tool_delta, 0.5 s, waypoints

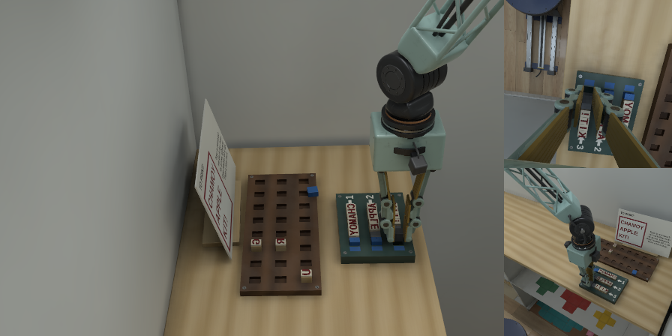R 226 915 1002, 0 100 -1, -100 0 4, 19. Base. Camera 1850, -4 60 80, 100 6 0

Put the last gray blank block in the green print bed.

R499501507500500500492 B500500500
